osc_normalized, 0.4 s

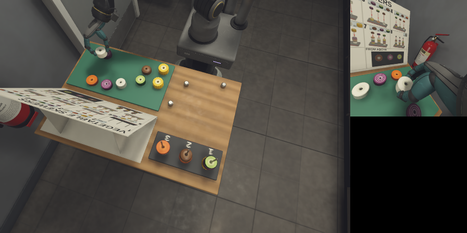R 406 -340 115, 31 23 -92, 61 -79 1, 33, tips 13 16 105, 18 62 105, 3 61 105. Base. Camera 771 81 690, -33 -10 -94, -32 95 1

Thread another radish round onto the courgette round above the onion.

[0.269, 0.531, 0.137, 0.002, 0.002, 0.161, 0.55, 0.000, 0.000, 0.000, 0.000, 0.000, 0.000, 0.000, 0.000, 0.000, 0.000, 0.000, 0.000]
